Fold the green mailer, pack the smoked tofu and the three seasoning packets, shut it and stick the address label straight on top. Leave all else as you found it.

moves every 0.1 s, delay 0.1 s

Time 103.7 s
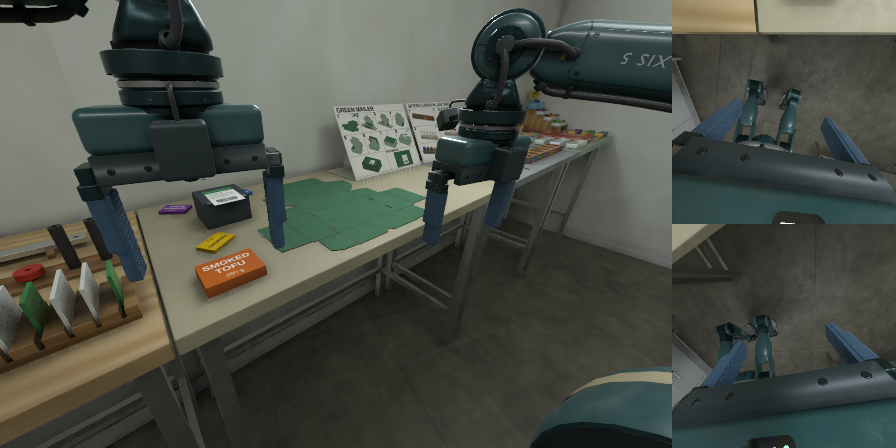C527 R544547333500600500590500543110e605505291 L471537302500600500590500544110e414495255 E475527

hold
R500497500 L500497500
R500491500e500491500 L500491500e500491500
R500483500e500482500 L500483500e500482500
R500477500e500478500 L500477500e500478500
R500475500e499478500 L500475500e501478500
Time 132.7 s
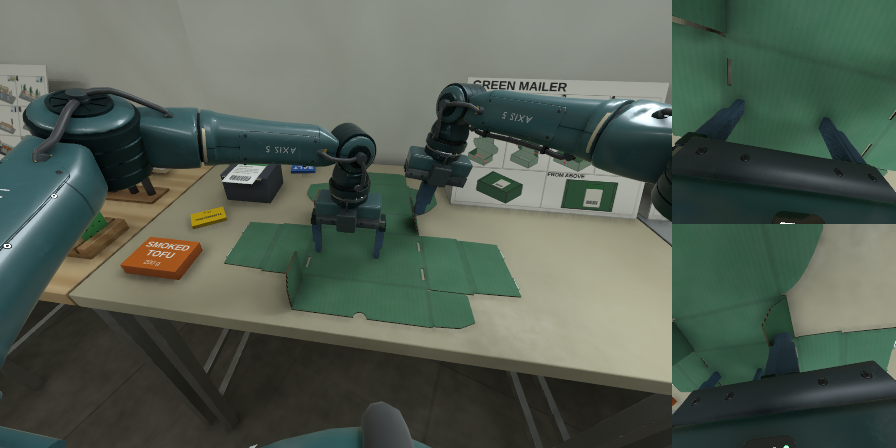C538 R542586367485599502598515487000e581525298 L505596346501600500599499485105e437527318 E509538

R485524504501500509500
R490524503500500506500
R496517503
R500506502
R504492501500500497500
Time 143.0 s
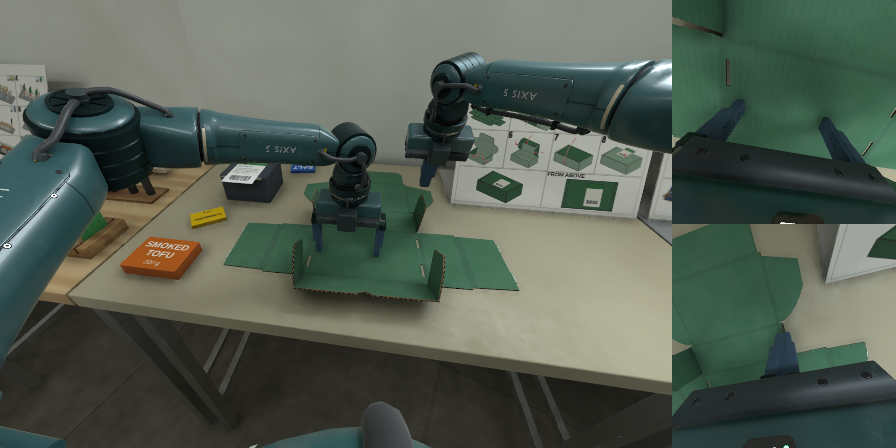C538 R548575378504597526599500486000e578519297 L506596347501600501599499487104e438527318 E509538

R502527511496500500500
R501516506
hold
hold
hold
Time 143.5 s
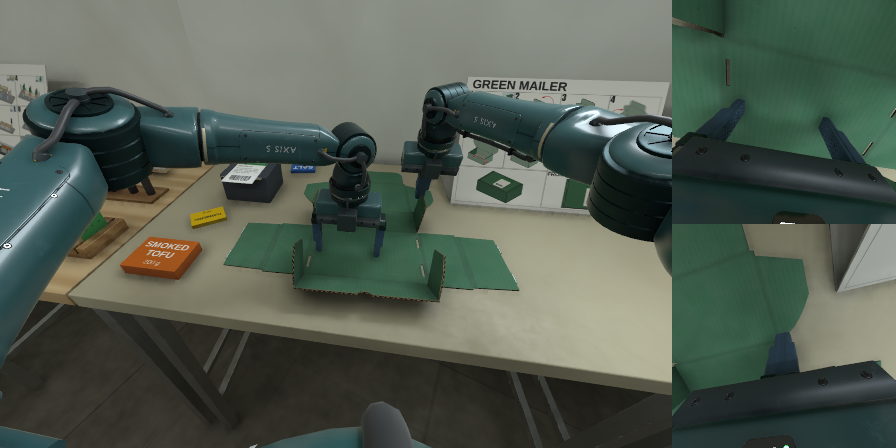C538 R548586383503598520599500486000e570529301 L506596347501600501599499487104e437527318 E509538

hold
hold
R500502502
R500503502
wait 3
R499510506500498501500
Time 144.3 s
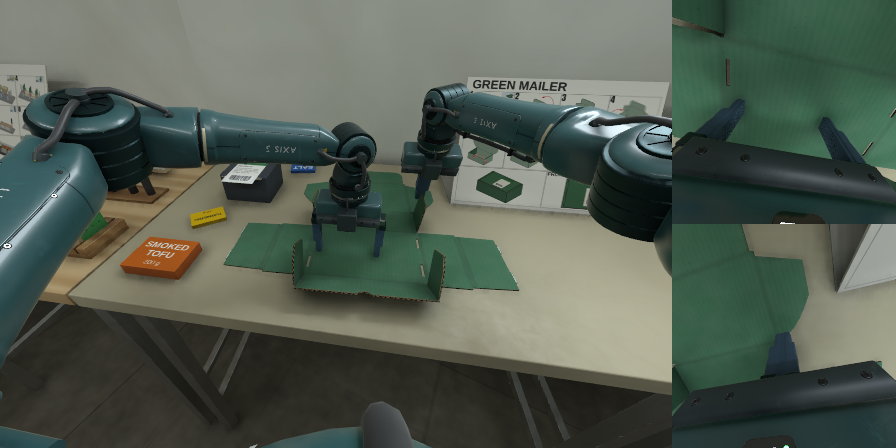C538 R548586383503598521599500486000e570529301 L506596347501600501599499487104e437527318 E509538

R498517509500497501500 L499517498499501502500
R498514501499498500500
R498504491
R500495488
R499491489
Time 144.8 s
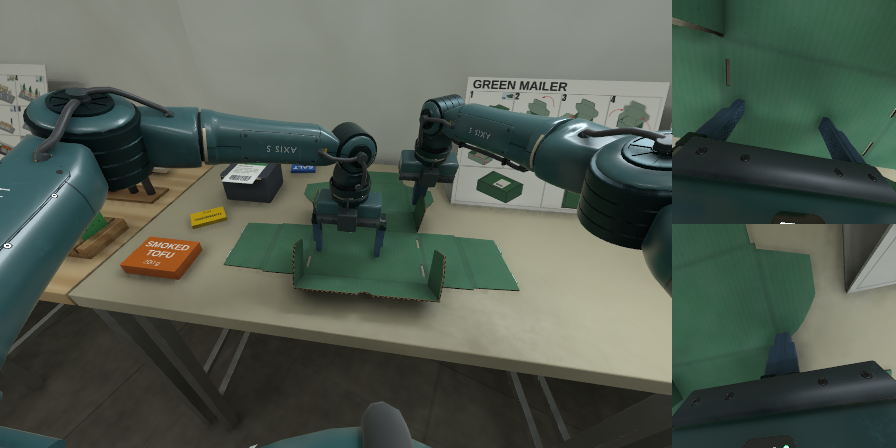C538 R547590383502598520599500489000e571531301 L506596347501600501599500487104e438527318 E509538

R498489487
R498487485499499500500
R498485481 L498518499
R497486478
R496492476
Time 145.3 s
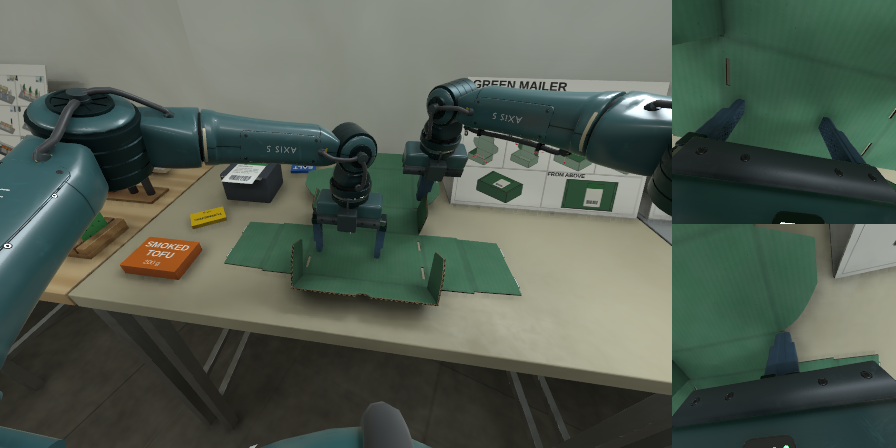C538 R547582376502597523599500489000e580522297 L506596346501600500599499485105e438527318 E509538

R496497478
R498502486e506492495
R499505494
hold
hold
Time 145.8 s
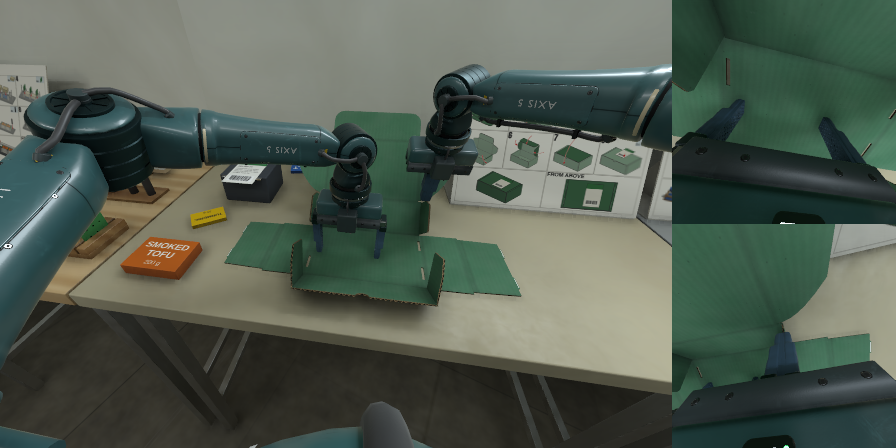C538 R546577368502597522599501489000e586516293 L506596346501600501599500485104e438527318 E509538

hold
R500504494504501499500
R500502487510503498500
R499502481510503498500
R498504479507502499500
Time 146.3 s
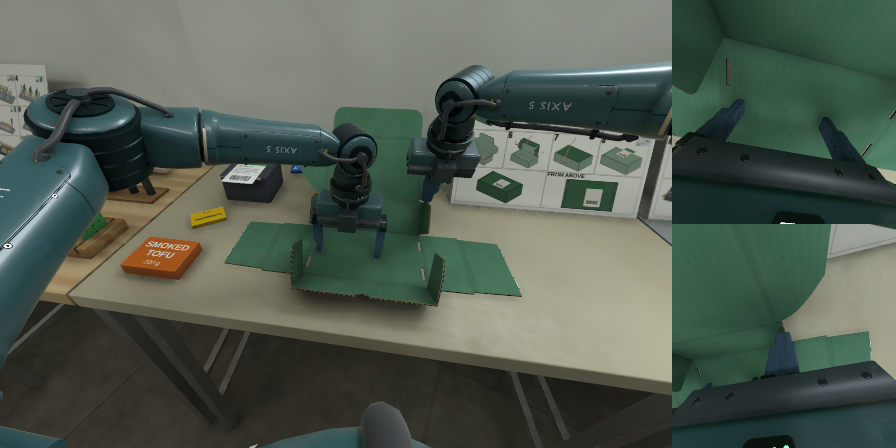C538 R546576366504595531599500487000e590513290 L506596346501600501599500485105e438527318 E509538

R497508478
R497511480500500500500
R498513485
R499515490
R500513496
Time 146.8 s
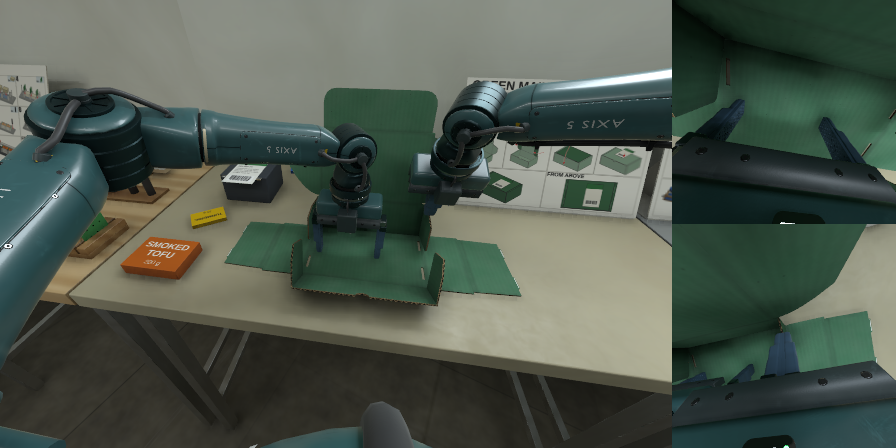C538 R545577354505592539599501486000e596509285 L506596347501600501599500485105e438527318 E509538

hold
hold
R502514504 L495506501
R502518504 L493495501e496492498
L491482501499499501500e492486496
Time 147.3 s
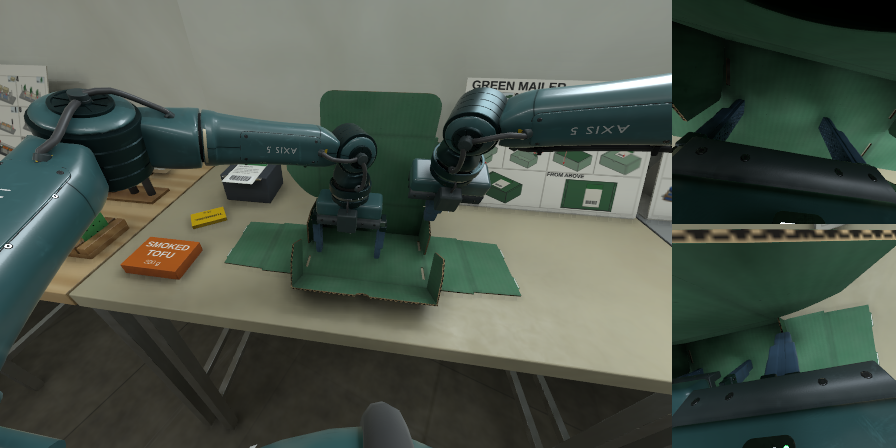C538 R544578353504592538599501486000e597509284 L505596346500600501599500485105e437527318 E509538

L493471500500498500490
R502516502 L494469496501489500500
L494469494501478499500
L493469491502471499500
L492469489502468499500
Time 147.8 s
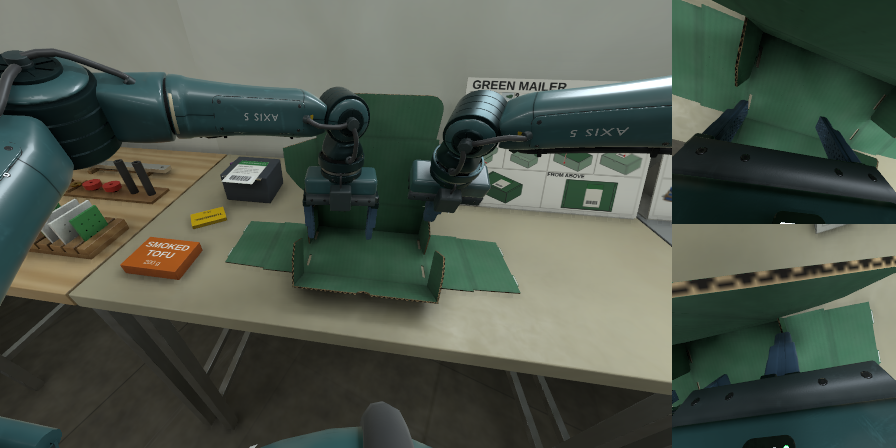C538 R544579353504592539599501486000e597509284 L501581344501600502600499503095e432518315 E509538

L490473488502467498500e486477488
L488480488502467498500
L487488489502467498500
L487493491502467497500
L485496491502467496500
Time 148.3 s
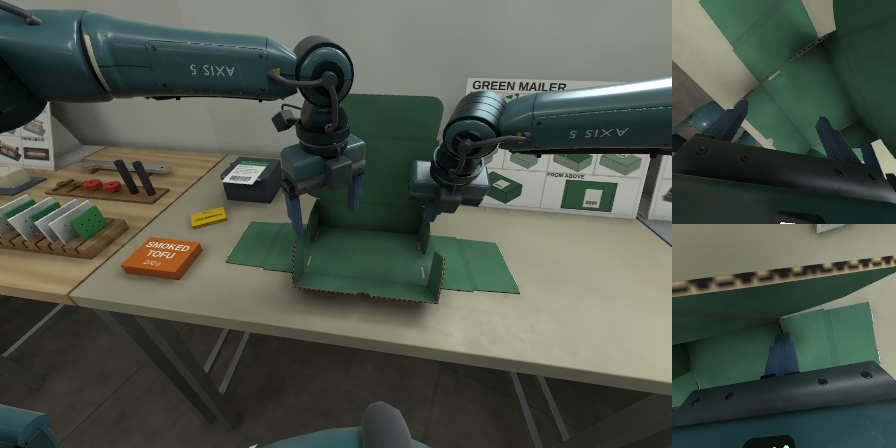C538 R544579353504592539599501486000e597509284 L495568337501600507579495560095e424508309 E509538

L484499490502468496500e482490487
L485501491502468497500
L486503493502469497500
L488510494501475497500
L490517495500484498500
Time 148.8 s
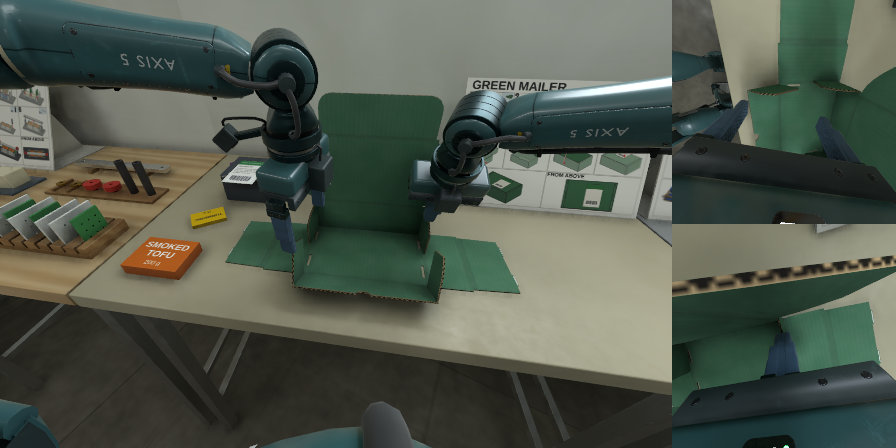C538 R544579353504592539599501486000e597509284 L487567331502599513530487595095e415503302 E509538

L495522502500492500500
L500522509
L503514517
L503505522500500500493e507502505
L504501525e509501505
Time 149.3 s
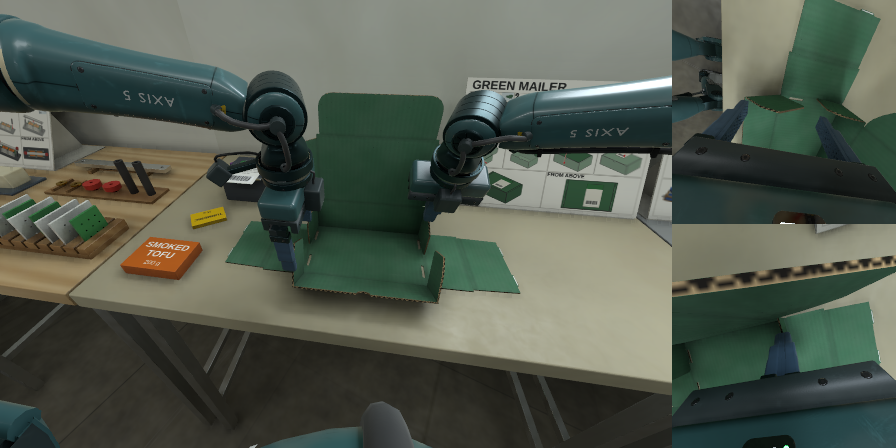C538 R544579353504592539599501486000e597509284 L484575331501599514514486598095e414506304 E509538

L505499526498500500469e510504506
L504505526495501500500e512508509
L503510524493500501476
L503513519492500502500
L503513514492500501500
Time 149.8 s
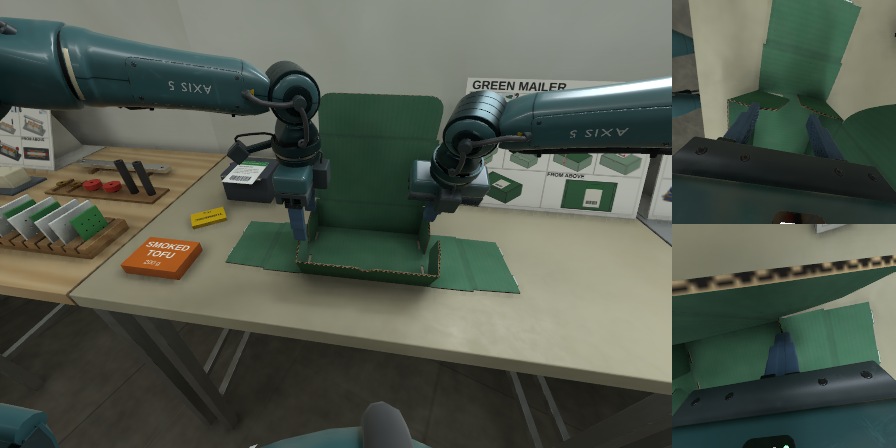C538 R544579353504592539599501486000e597509284 L486576345501600507514493599061e420508308 E509538

L502513509494500501500
L501513505495500501500
L500512502
L500511501
hold
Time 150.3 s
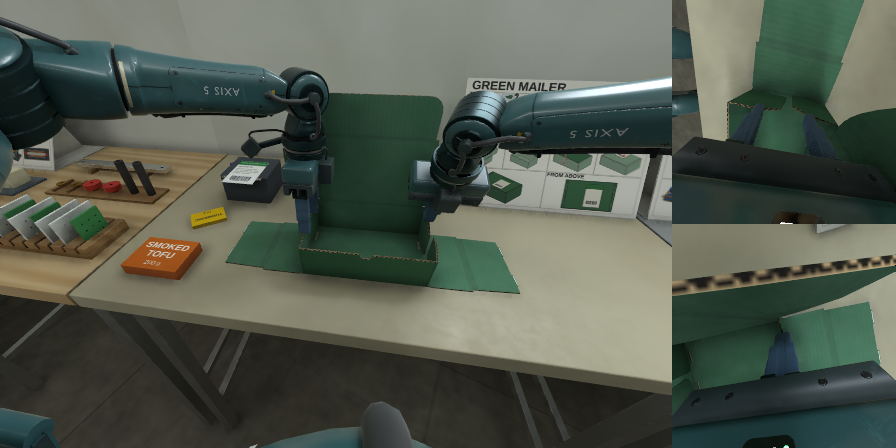C538 R544579353504592539599501486000e597509284 L487578349499600496514504599055e425512312 E509538

hold
R502506502 L500512500
R503495501497500499500 L500514500499500500494
R511486496495500500500 L500514499
R519480489492500501500
R532486481487499502500
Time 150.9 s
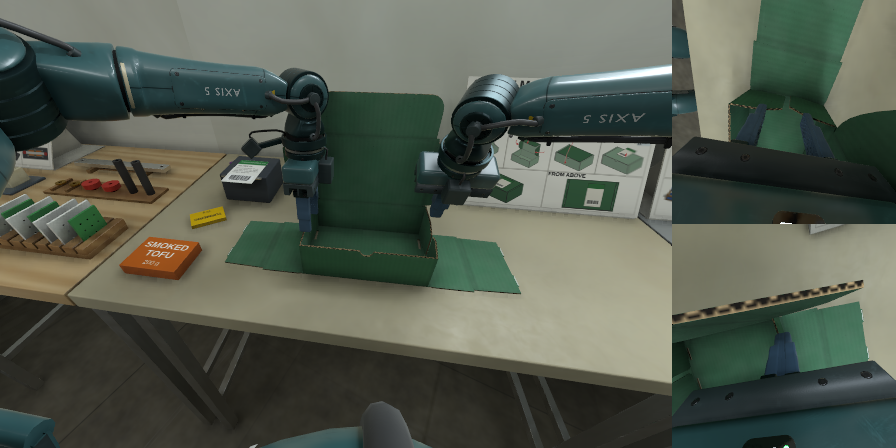C539 R548574351504594533599500486000e598508283 L487579349500600495514505599049e425513311 E509538

R543497478483499503500e524504482
R547512480485500502500
R545523484489500501500
R544530487491500501500
R542533488492500501500
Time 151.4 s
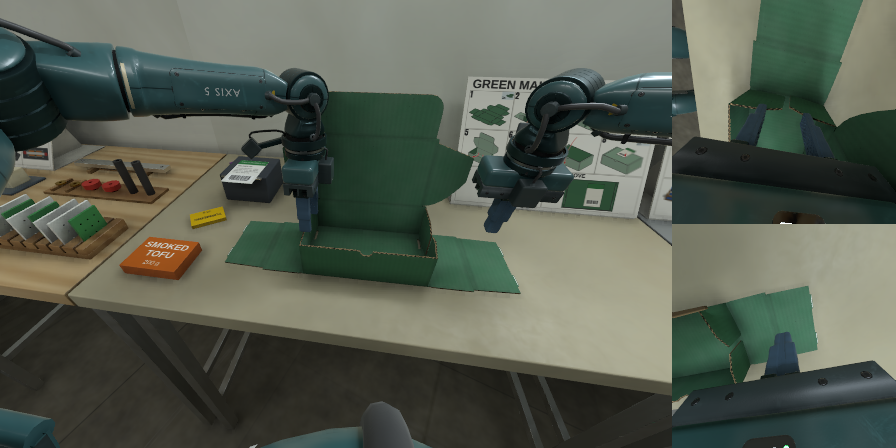C539 R568577341501599511599500487000e610512274 L487579349499600495514505599048e425513311 E509538

R535533490493500501500
R527530493494500500500e508512496
R515525497
R504520500
R500516501
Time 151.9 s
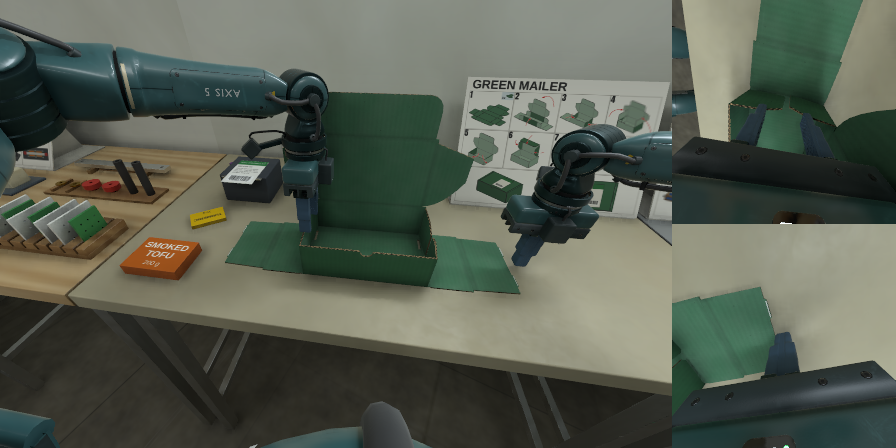C539 R585594336500600500599500487000e617521271 L487579349499600495514505599048e425513311 E509538

R500512501
hold
R500505501
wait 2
R497504501
R494503501
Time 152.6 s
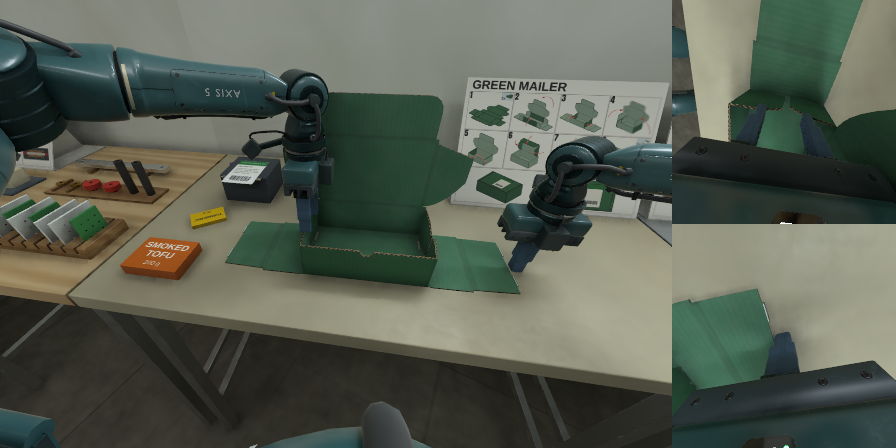C538 R585597337500600500599500487000e617523272 L487579349500600496514505599048e425513311 E509538

R492503501
R491501502500500501500
R492493502
R492483502
R489477502
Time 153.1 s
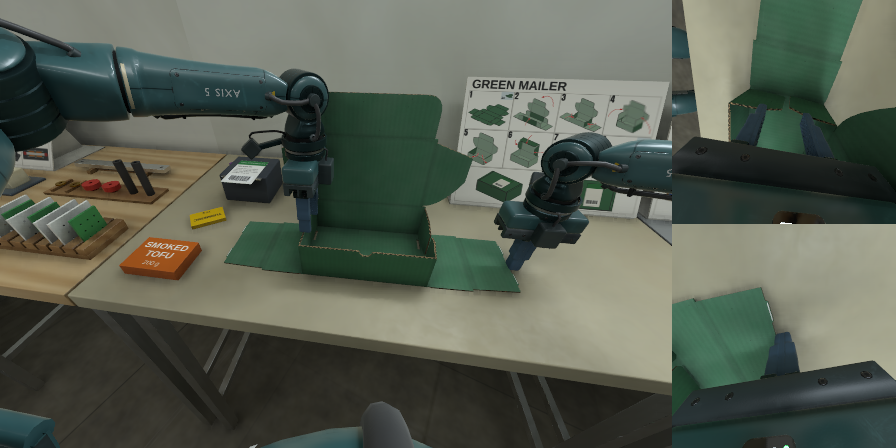C539 R583595337501600500599499486000e616522272 L487579349499600495514505599048e425513311 E509538

R487478502
R487482502
R489487502e495491502
R503502500
R517517499
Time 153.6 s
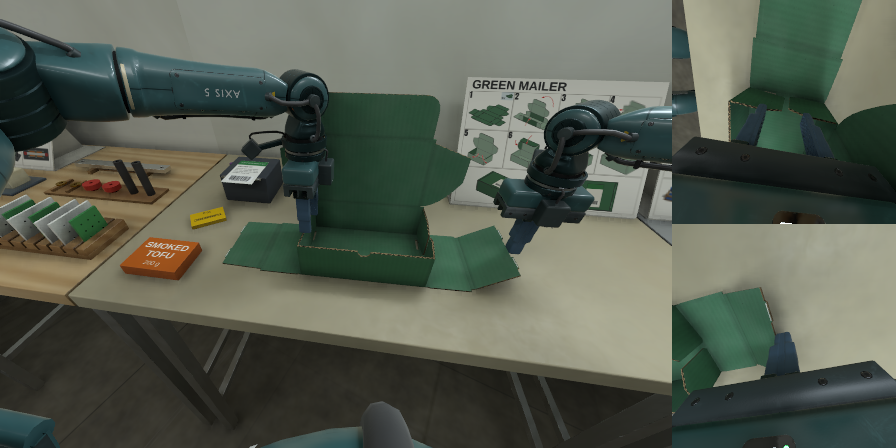C538 R580586337501600500599499486000e614518272 L487579349499600495514505599048e425513311 E509538

R517528499
R508530500
R497519501
R491505502500501502500
R490492502501503512500
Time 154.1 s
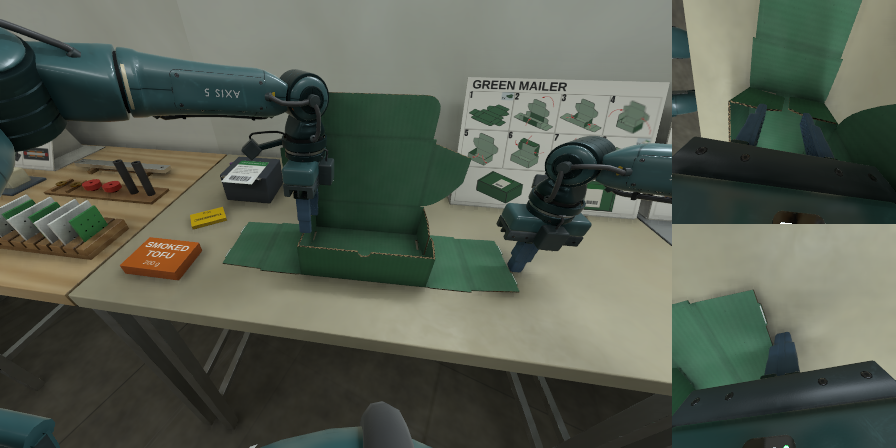C539 R584597336499600500599501486000e617523272 L487579349499600495514505599048e425513311 E509538

R494483501502506523500
R492480501502510535500
R489481501502512541500e520522474
R484486502501510536500
R480491504500506526500
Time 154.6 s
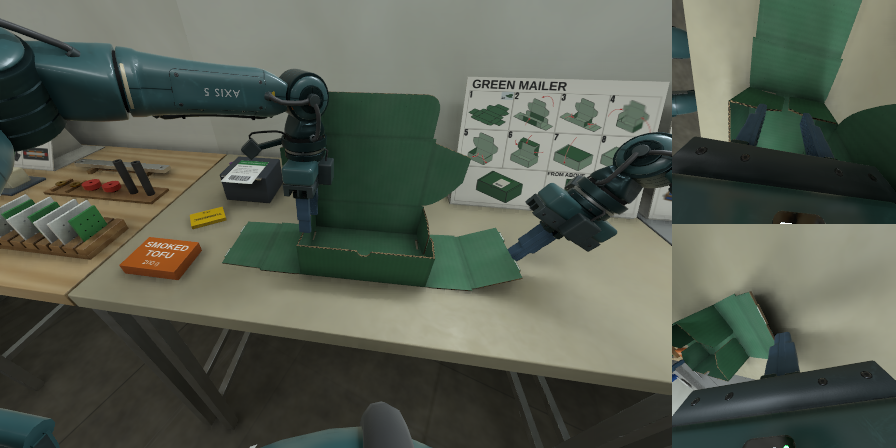C538 R580589337453588506585546473000e625530262 L487579349499600496514505599048e425513311 E509538

R475499505499503514500
R474501505500501505500
R479491503502497499500
R483480503504494497500
R481476504505493497500
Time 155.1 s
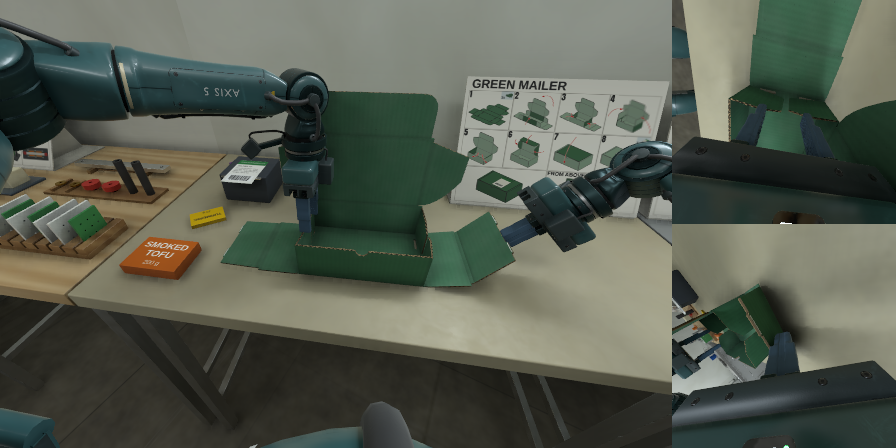C538 R568583338435575509571565472000e625533262 L487579349499600496514504599049e425512311 E509538

R478478504506493498525e494487507
R476484504507493500500
R474491505507492502540
R476499505504495501540
R479505504501498500540
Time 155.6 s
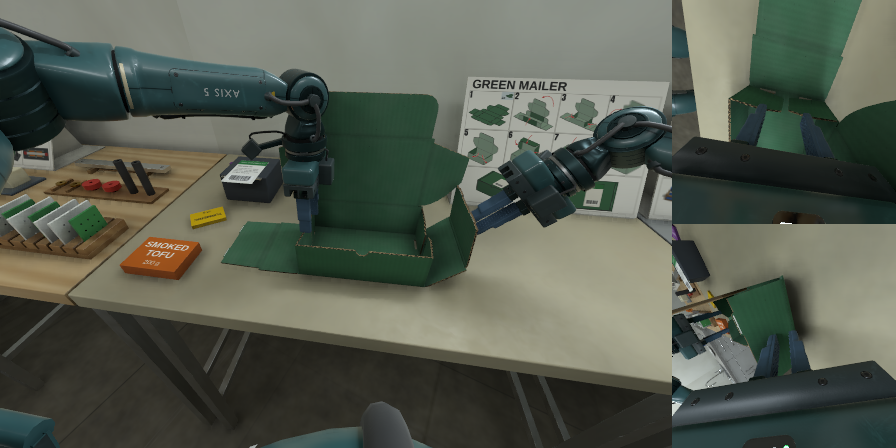C538 R558574340434574509573567488016e623529266 L487579349500600496514504599048e425513311 E509538

R479508504500499500540
R479509504500500499535
R478507504499500498500
R479504504499500496514
R481503504500500494500e487487513
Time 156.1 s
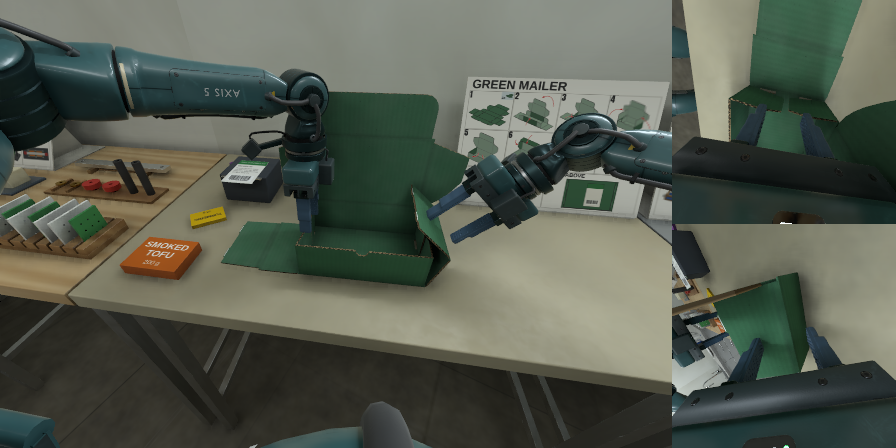C538 R545577342434575509574566490065e619529271 L487579349500600496514504599048e425513311 E509538

R483503504500501491500
R487506503501502486500
R490508503503503482496
R493510503504504481500
R496512504505504481497
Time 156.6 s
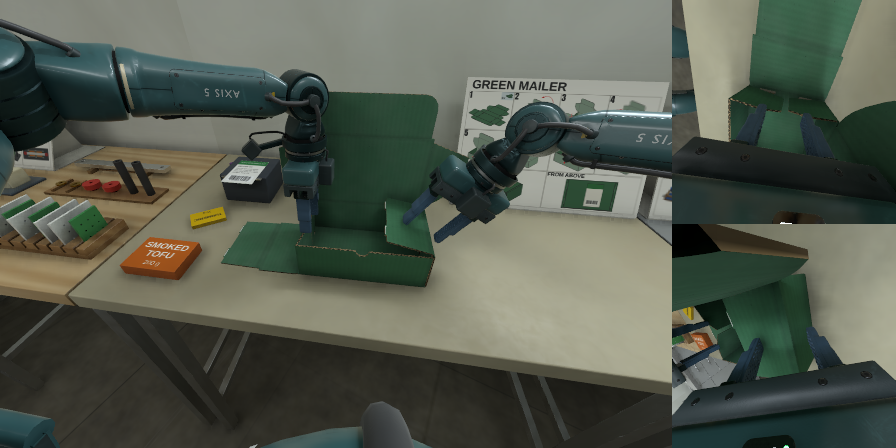C538 R538579343451586512586550489062e611520278 L487579349500600496514504599049e425513311 E509538

R499513505506504481500
R501513506507503481490
R502514507509503481500e474477507
R504514506510503482488
R507512505510502484500e480487505
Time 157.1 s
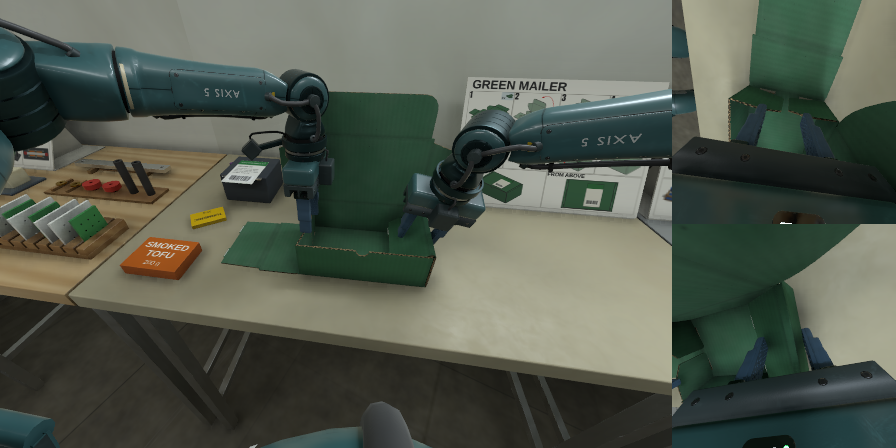C538 R538585345488595529598516487045e598508282 L487579349500600496514504599049e425513311 E509538

R508509504509502486469e488496505
R509507503508501491500e497502503
R508504502508500495500e505503499
R511503501508501497500e509504497
R512503500506501497500e508504497
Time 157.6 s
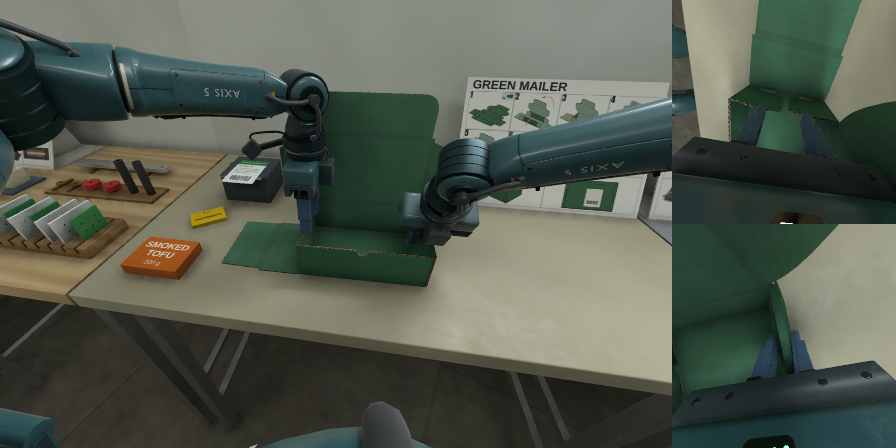C538 R540588346504589546599502488018e594505284 L487579349500600496514504599049e425513311 E509538

R510505500503501497500
R507505501
R506505501499501497495
hold
hold
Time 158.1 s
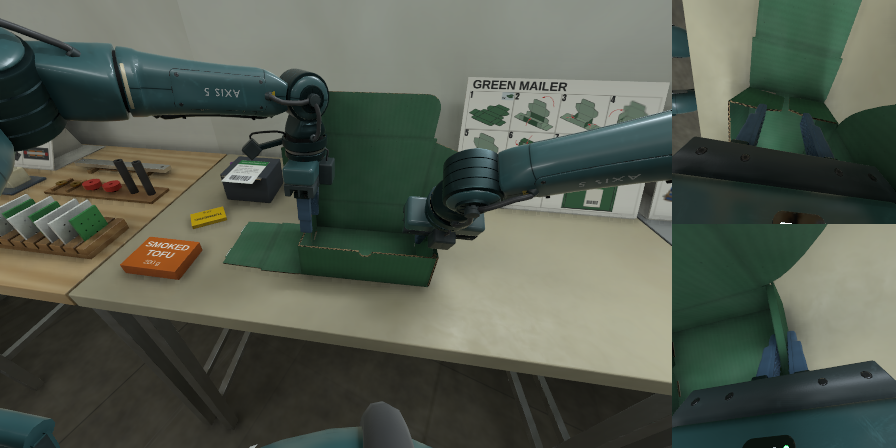C538 R542587346504586550599502488011e596506283 L487579349500600496514504599048e425513311 E509538

hold
hold
hold
R504510503
R503515504
R502520505
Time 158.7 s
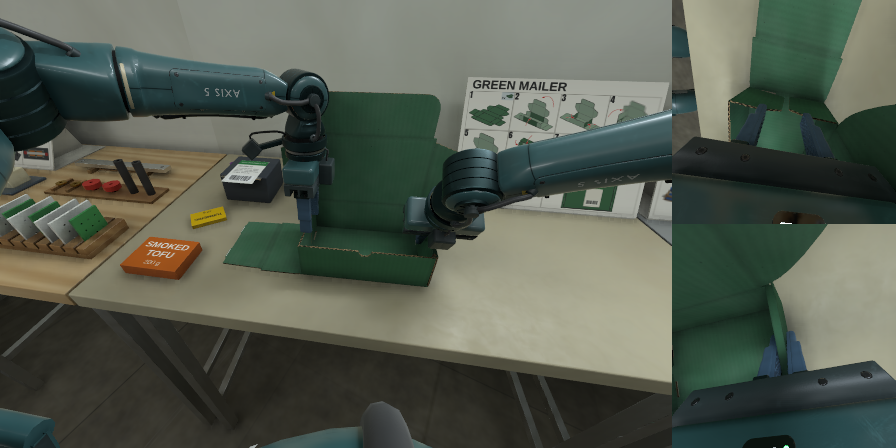C538 R542587346505586551599501488010e596506283 L487579349500600496514504599048e425513312 E509538

R502525506
R501527505
R501526504e500518510
R501527503498501501503e503521509
R501527503498502501497e502519508
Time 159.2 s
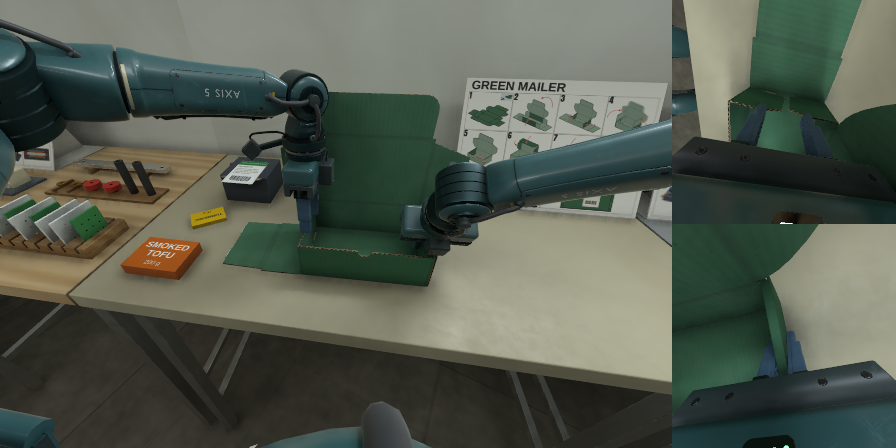C538 R542591347506586551599500488010e595509286 L487579349500600496514504599048e425513312 E509538

R501524503498501500497e500515507
Re498513507
R502523504500501499497
hold
hold
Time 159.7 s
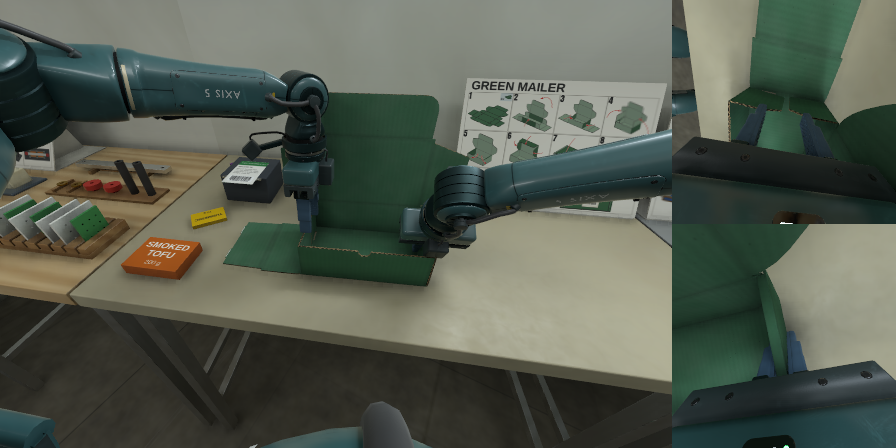C538 R542594347506587549599501488010e596512287 L487579350500600496514504599048e425513312 E509538

hold
R501518504 L499500500498501501505
R501514504 L497490499498502501460
L491486500500509500460
L484487501501517499460
L477491502501525499460
